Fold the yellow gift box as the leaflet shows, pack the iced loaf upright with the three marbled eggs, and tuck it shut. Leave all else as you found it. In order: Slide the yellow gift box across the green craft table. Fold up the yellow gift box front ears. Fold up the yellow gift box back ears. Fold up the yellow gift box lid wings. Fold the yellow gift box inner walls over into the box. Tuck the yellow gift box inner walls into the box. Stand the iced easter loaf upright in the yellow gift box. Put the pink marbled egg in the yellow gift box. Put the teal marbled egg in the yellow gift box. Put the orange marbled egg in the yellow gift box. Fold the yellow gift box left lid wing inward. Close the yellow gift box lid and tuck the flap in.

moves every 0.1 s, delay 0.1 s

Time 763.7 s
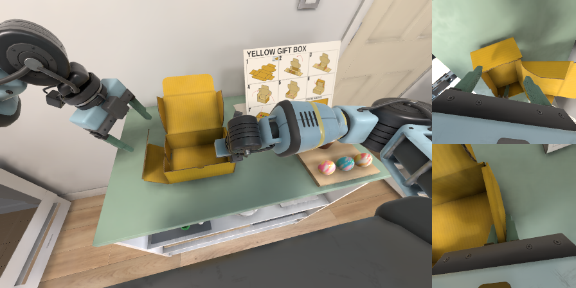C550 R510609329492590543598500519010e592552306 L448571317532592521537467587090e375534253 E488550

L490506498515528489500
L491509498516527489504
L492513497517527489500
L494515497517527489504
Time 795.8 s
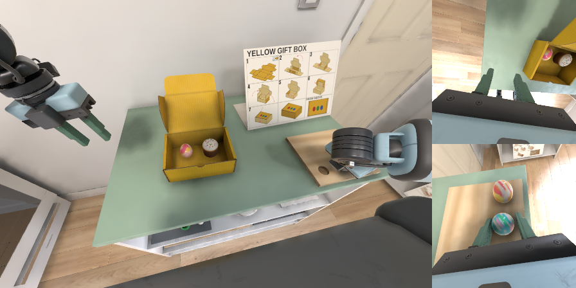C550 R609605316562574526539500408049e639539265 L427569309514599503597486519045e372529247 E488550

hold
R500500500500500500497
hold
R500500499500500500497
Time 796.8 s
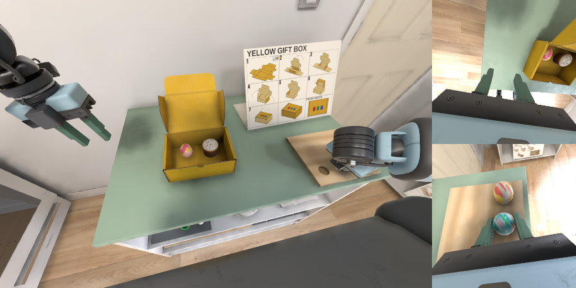C550 R609598316561575526539500408042e640538262 L427569309514599503597486519045e372529247 E488550

R456469500492489504500
R443481501489486505500
R438489500488484506500
R437493499489484507500e467479539
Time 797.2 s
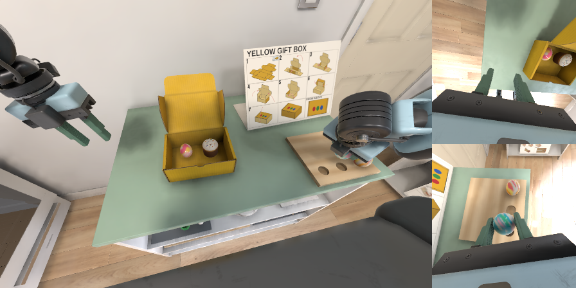C550 R589586316551582526555492417042e631530276 L427569309514599503597486519045e372529247 E488550

R437494498489484507500e466478536
R437494498488483507500
R437494499488483507500
R436493499488484507500
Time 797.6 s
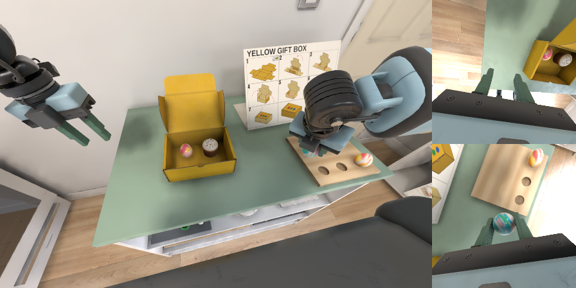C550 R562583315537590522575485436042e615522291 L427569309514599503597486519045e372529247 E488550

R436493498488484507500e458488526
R437495497489483507500
R437496498489483507500
R436498498488484507500
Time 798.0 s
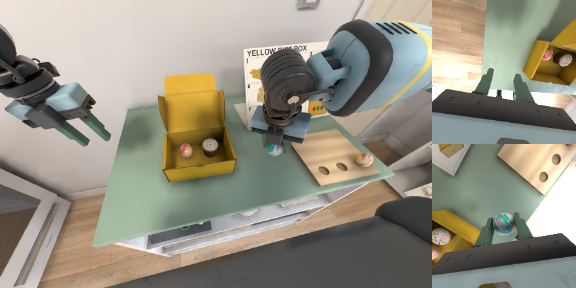C550 R534580314524596513590483459042e596519302 L427569309514599503597486519045e372529247 E488550

R436500498488484508500e454504517
R438501497489484508500e454504513
R439500497489484507500
R438500497489483507500
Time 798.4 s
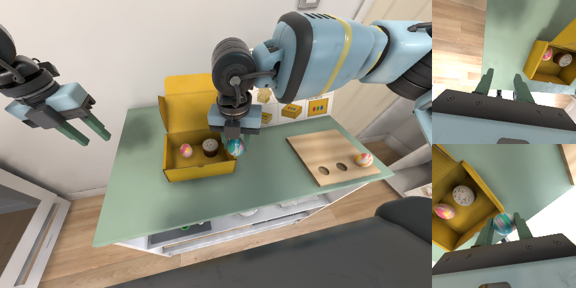C550 R507580312513599499598487485042e574521308 L427568308514599503597486519045e372529247 E488550

R439501498489483507500
R440507498489484507500
R446515498490486506500
R465533499494491504500e467524499
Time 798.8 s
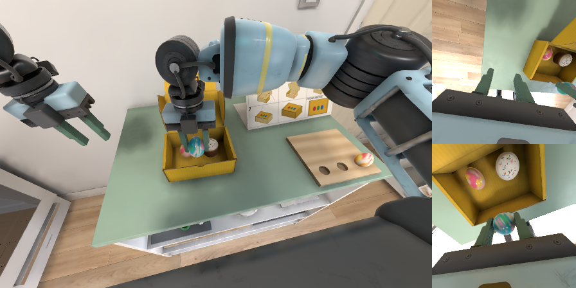C550 R480582310506598483599496512042e552529310 L427568308514599503597486519045e372529247 E488550

R485550500498496502500e485527500
R497550501e497525500
R500540501e499520500
R500528501e500514500
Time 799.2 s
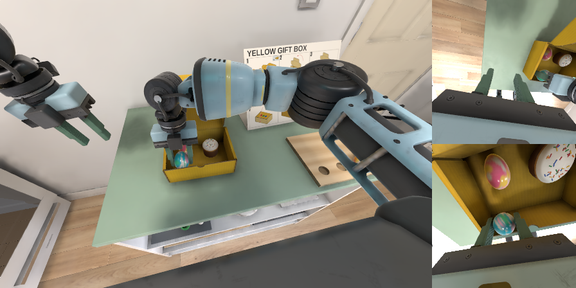C550 R473602310504598479598500518042e547541310 L427569309514599503597486519045e372529247 E488550

R500516500
R500507500
hold
hold
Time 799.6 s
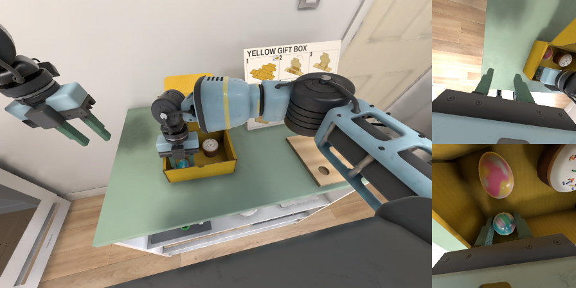C550 R473608310504598480598500518042e547543310 L427569309514599503597486519045e372529247 E488550

hold
hold
hold
R501499501
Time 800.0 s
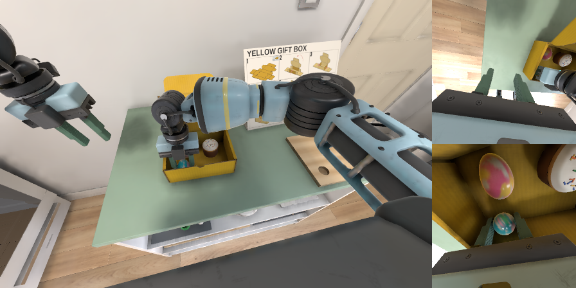C550 R473608310504598480598500518042e547542310 L427569309514599503597486519045e372529247 E488550

hold
hold
hold
R500500500500500500511
hold
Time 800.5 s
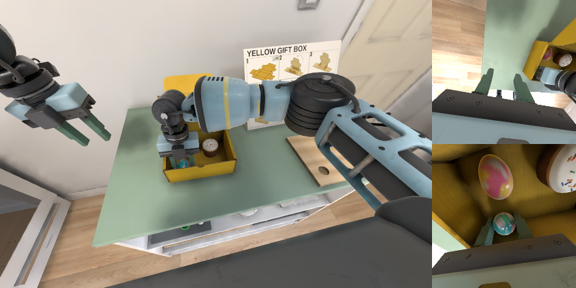C550 R473607310504598480598500518042e547542310 L427569309514599503597486519045e372529247 E488550

hold
hold
R500497500
R500478500
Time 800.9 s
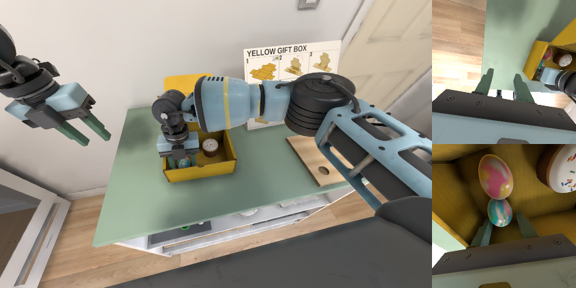C550 R473607310504598480598500518053e547542310 L427569309514599503597486519045e372529247 E488550

R501456500
R510448500501502500500
R521453500503504499503
R537472501507507497500
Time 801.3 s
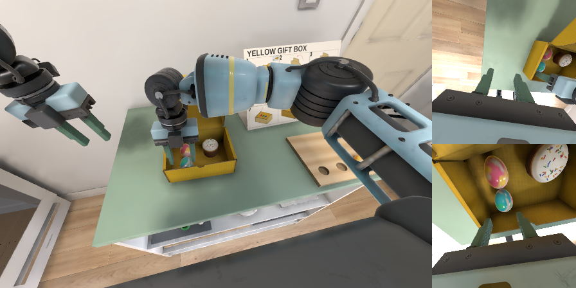C550 R477589311504598481599499516053e553531310 L427569309514599503597486519045e372529247 E488550

R551490502509510496500e548481501
R557499502510512496500e553484497
R559500501510512495503
R558501501510512495500
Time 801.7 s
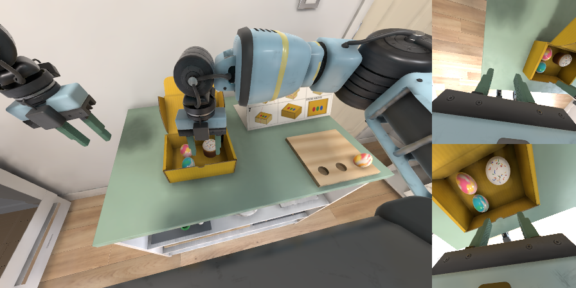C550 R499584311507600495600493499059e575525309 L427569309514599503597486519045e372529247 E488550

R557500502510512495500
R558501502510511495500e547494485
R558500502510511495503e548493481
R559500501510512495500
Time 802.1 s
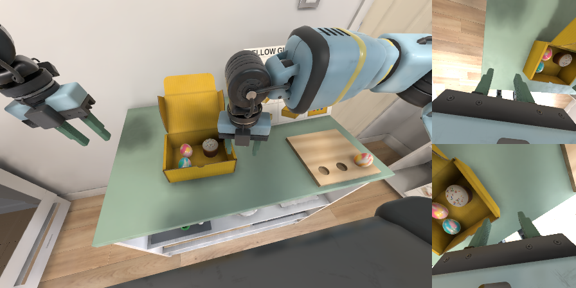C550 R524584312514599509597488481062e597522302 L427568309514599503597486519045e372529247 E488550

R558500501510512495500
R559500502511512495500
R559500502511512495504e545505469
R558500502510512495500e543506466
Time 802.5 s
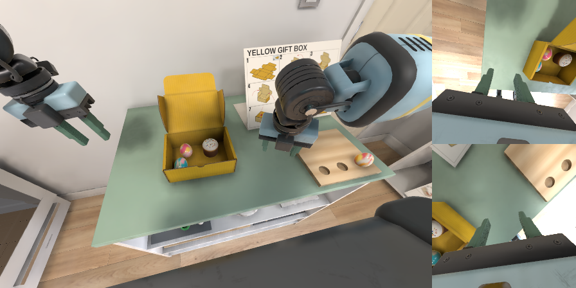C550 R550584313523595522591487461066e617523290 L427568308514599503597486519045e372529247 E488550

R559500501510512495500
R559502501511511495500
R559503501511511495503
R558505501510512495500
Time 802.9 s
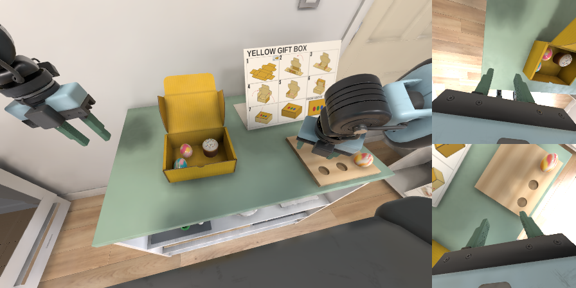C550 R576584314533589532582490444069e634532272 L427569309514599503597486519045e372529247 E488550

R558507501510512495500
R558508501511512495500
R558507500511511496503
R554507500510510496500
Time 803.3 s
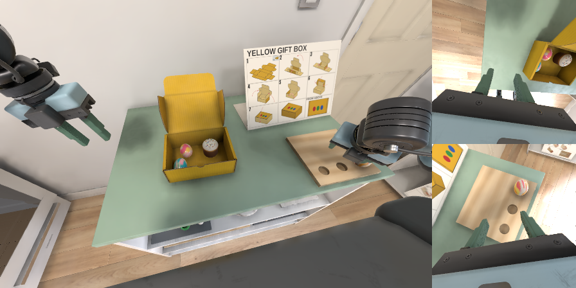C550 R602587314545581539570495429072e645542250 L427568309514599503597486519045e372529247 E488550

R547506500508509496500e507516461
R529503501505506497500
hold
hold
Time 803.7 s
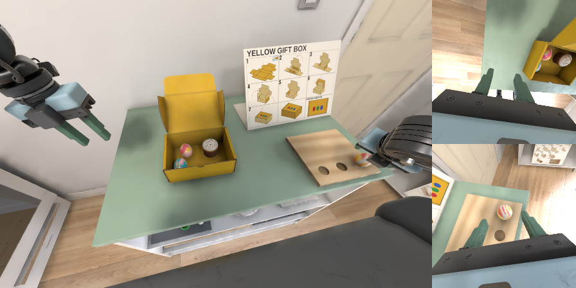C550 R618589314553574541561500421072e646546239 L427568309514599503597486519045e372529247 E488550

hold
hold
hold
R503514503500500500497
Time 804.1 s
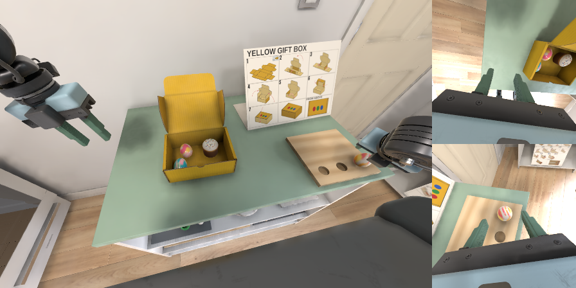C550 R618589314553574541561500421072e646546239 L427569309514599503597486519045e372529247 E488550

R507527506
R510530509500499500497
R510527509
R510521508501500500497
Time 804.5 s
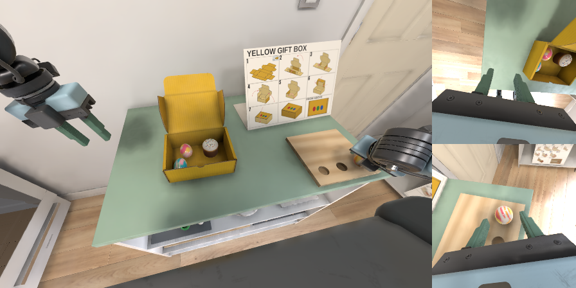C550 R622601318553574541562499422066e646545241 L427569309514599503597486519045e372529247 E488550

R508513507
R504507504500500500497
R502502501
hold
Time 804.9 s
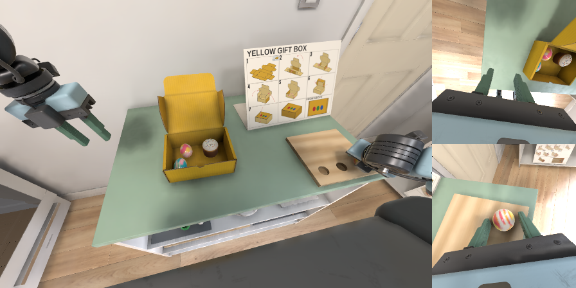C550 R624605320553574541562500421060e646545242 L427569309514599503597486519045e372529247 E488550

R500499500500500501497
hold
R500500500500500500497
hold
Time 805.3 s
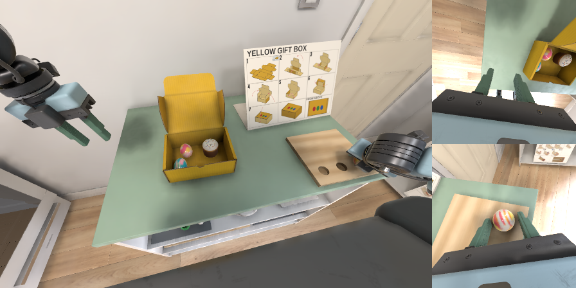C550 R624605320552574541562500421054e646545241 L427569309514599503597486519045e372529247 E488550

R500500500500500500497
R500500500
R500500500500500500497
hold
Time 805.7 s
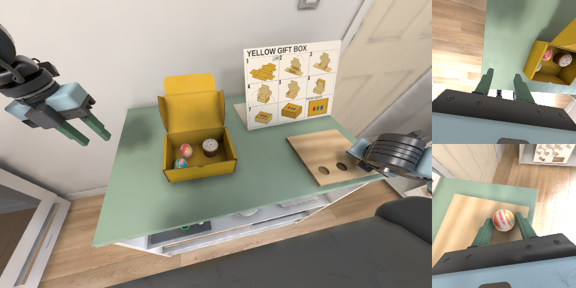C550 R624605320552574541562500421048e646545241 L427569309514599503597486519045e372529247 E488550

R500500500500500500497
hold
R500500500500500500497
hold
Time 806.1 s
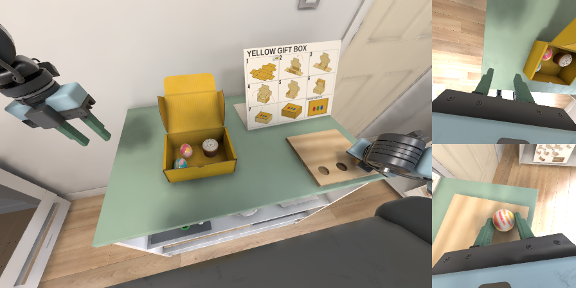C550 R624605320552574541562500421043e646545241 L427569309514599503597486519045e372529247 E488550

R500500500500500500497
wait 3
R498475500
R494452500499498500500
R477454499495494502500
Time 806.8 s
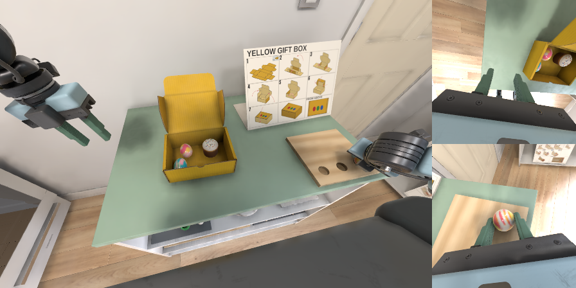C550 R624598320552575542562500422042e646545239 L427569309514599503597486519045e372529247 E488550

R458469499491491503500
R445482501489489504500
R440491500488487504500
R439493499488487505500
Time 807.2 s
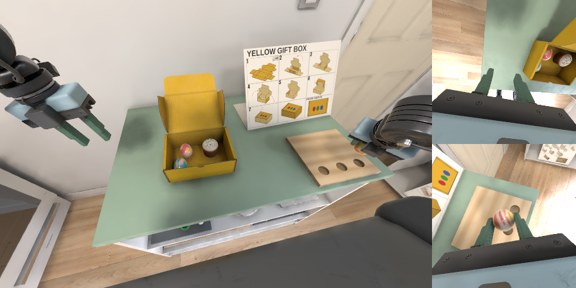C550 R605586319542582538573494432042e643539255 L427569309514599503597486519045e372529247 E488550

R440494498488487505500
R439494498488487505500e473474546
R438494499488486505500e468472546
R440492499488487505500e466477542
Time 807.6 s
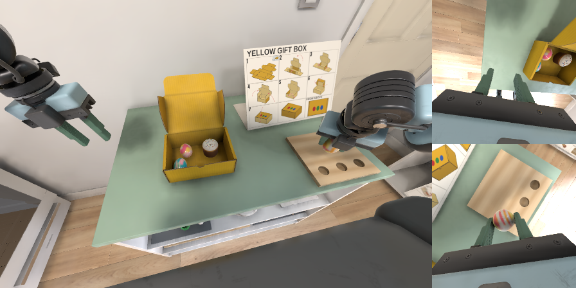C550 R578583318530591529586488450042e631529276 L427568309514599503597486519045e372529247 E488550

R440493498487487505500e463482540
R439494498488486505500e461484537
R440496498488487505500e459489534
R440498498488487506500e456493531
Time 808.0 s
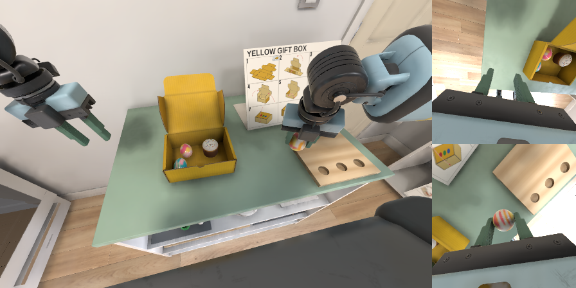C550 R551580317519597516595486471042e614523292 L427569309514599503597486519045e372529247 E488550

R439500498488486506500e456495528
R440500498488487505500
R441500498488487505500
R441500498488486505500
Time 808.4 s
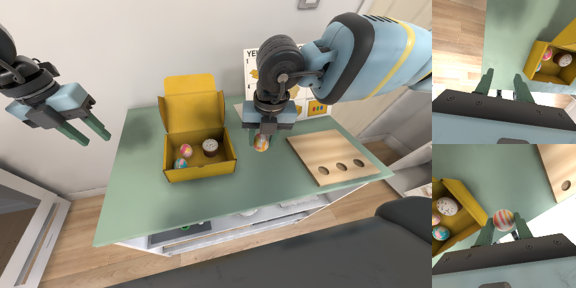C550 R525580316510599500599490493042e593522304 L427569309514599503597486519045e372529247 E488550

R441502497488487506500e450507516
R444508497489488505500
R450517498491489505500
R469535500494493503500
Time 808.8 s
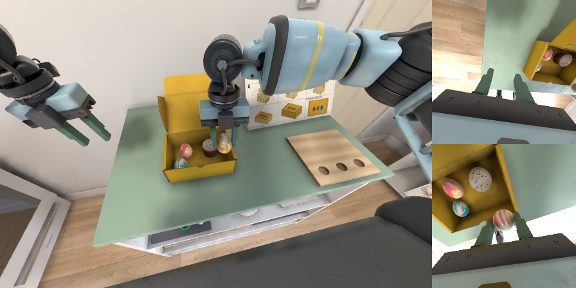C550 R499583314505598483599497514042e571527310 L427569309514599503597486519045e372529247 E488550

R488549501
R499547501e496522502
R501537500e498516501
R501525500
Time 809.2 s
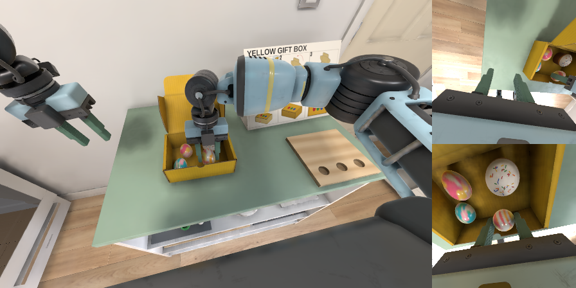C550 R493601314504598479598499518042e567538311 L427569309514599503597486519045e372529247 E488550

R501517500
R500507501
hold
hold
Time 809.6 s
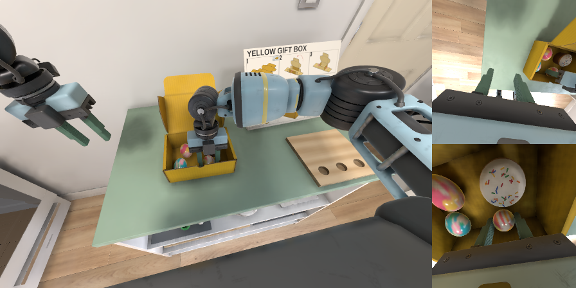C550 R493607314504598480598500518042e566540311 L427569309514599503597486519045e372529247 E488550

R500501500500499500512
hold
hold
hold
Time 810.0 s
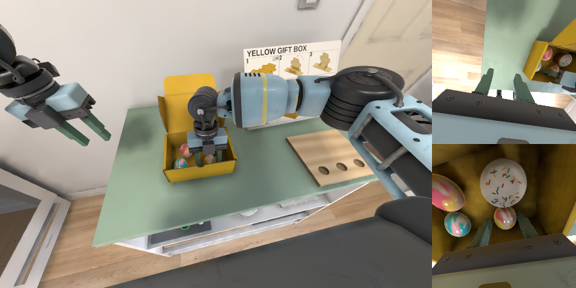C550 R493607314504598480598500519054e566540311 L427569309514599503597486519045e372529247 E488550

R500496500 L502500502
R500476501 L509498510501500502500
R500454501 L517496519501500503500
R501445500500501500500 L522495523501500503500
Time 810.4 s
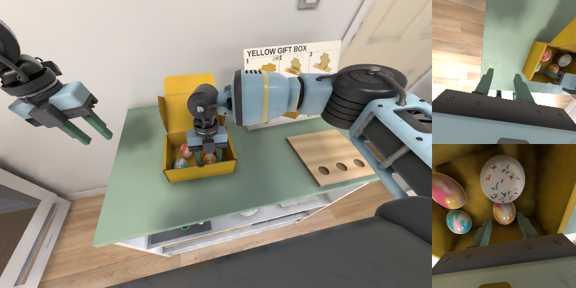C550 R493600315504598480598500519054e567535311 L429568312512599504597488519045e376528252 E488550

R502447501500503500500e503470497 L522495524502500503500
R505451509501512499500 L522495524502500503500
R509457517501522497500 L522495523502500503500
R511467521502527497500 L522496524502500503500
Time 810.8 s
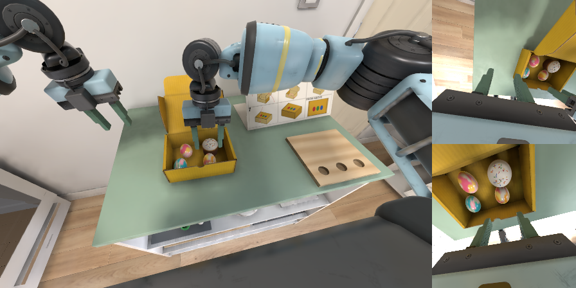C550 R495578317503598481600498505054e570523310 L439566322507600505598492518045e386525263 E488550

R512476523503529496497 L522495524502500503500
R513480524502530496500 L522495523502500503500
R513481524502531496500 L521495523502500503497
R513481524503531496500e504484495 L521497524502500503500
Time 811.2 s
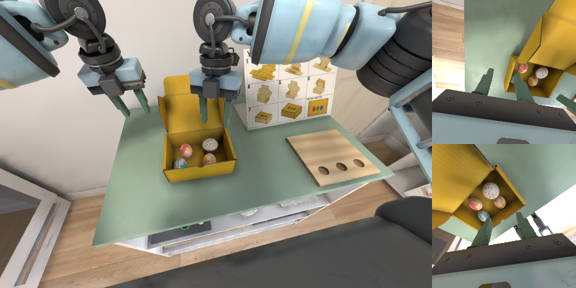C550 R500567328500599484592494461051e573518308 L449564332503600508598496518045e399523271 E488550

R513481524503530496500e504484494 L520501523502500503493
R513481524503530497500e502485495 L516511519501500503500
R513481524503530497500e500488496 L511520514501500502495
R513480524503530496500 L505522509
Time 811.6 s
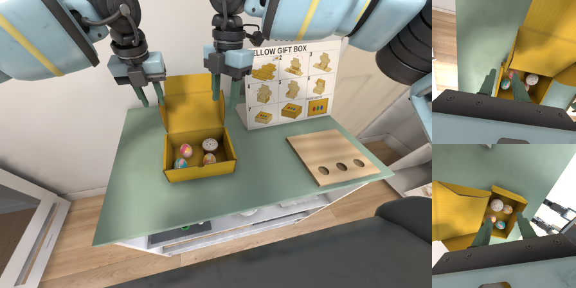C550 R506558338499599489564492423051e574511305 L457567342498600510598500518030e409524277 E488550

R512482523502529496500 L500519504501500500497
R511483521502527497500 L499515502
R510486517502523497500 L500512501500500500474
R506491510502513498500 L500507500
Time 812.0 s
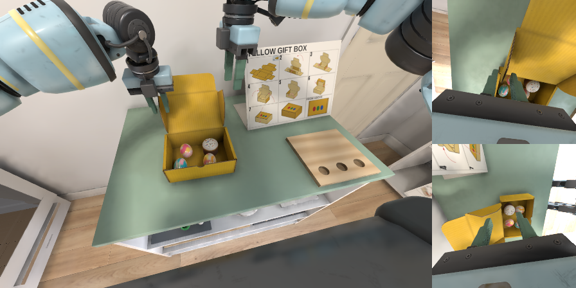C550 R511550348500600493525493403051e572507304 L457574344498599511598500518020e410528278 E488550

L500502500
hold
hold
hold
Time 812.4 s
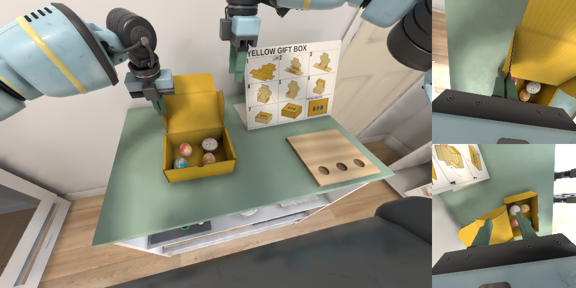C550 R512548349501600495518494402051e571507304 L457575344498599510598500518002e410528278 E488550

hold
hold
L501498495510500502500e485493492
L502496489520500504500
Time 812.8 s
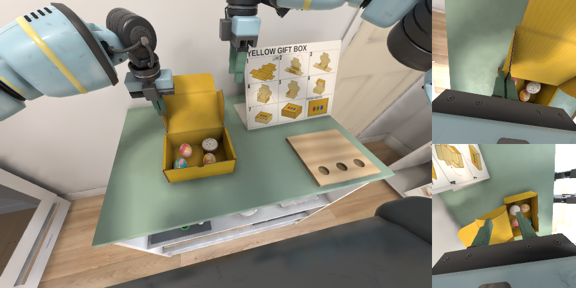C550 R512548349501600495518495402051e571507304 L457575343498599512598500518002e407527276 E488550

L502497485523500504500
R500500500 L502498485522500504500
L503499486522500505500
L504500486522500505500
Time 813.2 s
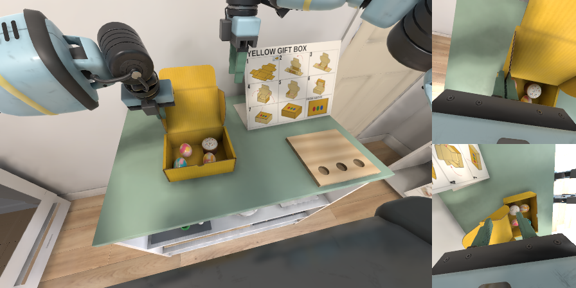C550 R512548349501600495518494402051e571507304 L458574337491589546598500519002e396524270 E488550

L504501486522501504500
R499500500 L504502486522501504500
R495501499 L503504486522500505500
R489502498500500500495 L503504487520500504500
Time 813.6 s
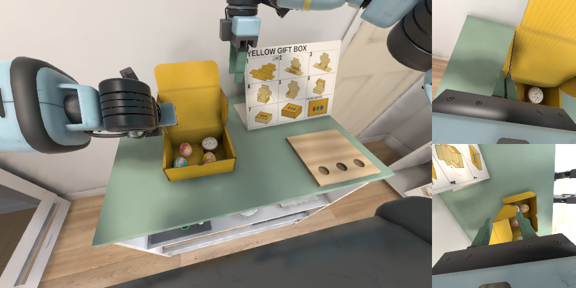C550 R512549349501600495518495402051e571507304 L460575331486567573598500519002e394526269 E488550

R478504496 L502502492513500502500
R467505494500500500484 L501501497
R464506493
R469505494500500500468
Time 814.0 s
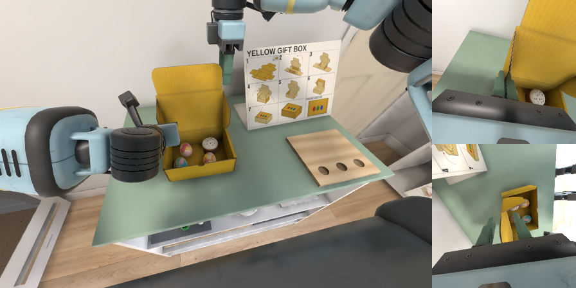C550 R501550347501600495518494402030e561508305 L460576328484555582598500519002e394528270 E488550

R482503496
hold
hold
L501499501
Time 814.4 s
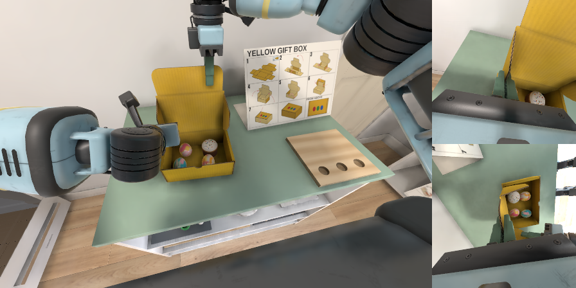C550 R494551346501600495518495402002e557508305 L460576328484555582598500519002e394528270 E488550

hold
hold
L501499501500501500520
hold
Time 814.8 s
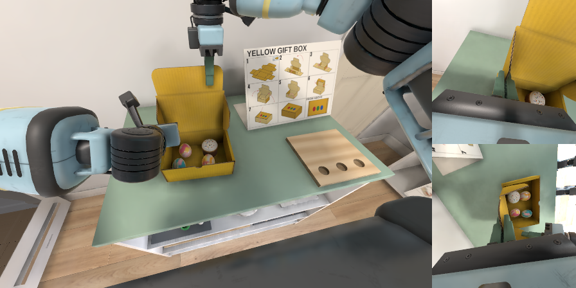C550 R494551346501600495517495402002e557508305 L460576328484555582598500519002e394528270 E488550

hold
hold
R499501505504500501500 L500497495500500500509
R498502513511500502500 L502492487
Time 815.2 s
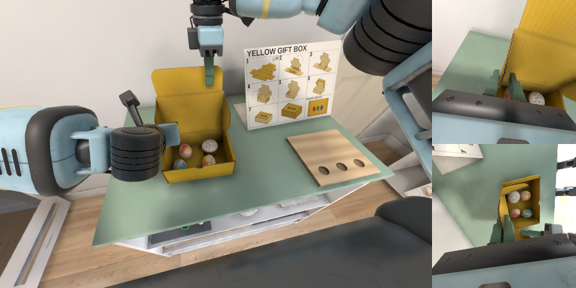C550 R494552346501600495518495402002e557508305 L460576328485555582598500518029e394528269 E488550

R497505520521500504500e517490497 L503490481499500499509
R497509524530501505500 L502493477495500499500
R497514524536501506500 L499498477492500499506
R497519523537501506500 L496503479489500498500e493494493
